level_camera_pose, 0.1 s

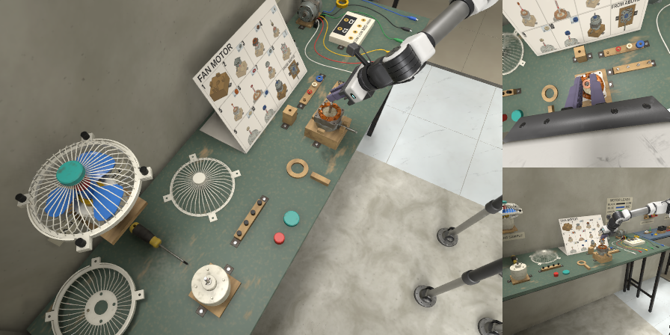R 190 735 655, -52 79 33, 54 1 84, 15. Base. Camera 913, -5 87 50, 100 6 0
R548684414448579533554501584015 B500500500

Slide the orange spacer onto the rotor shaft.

R548687414448579533554501584011
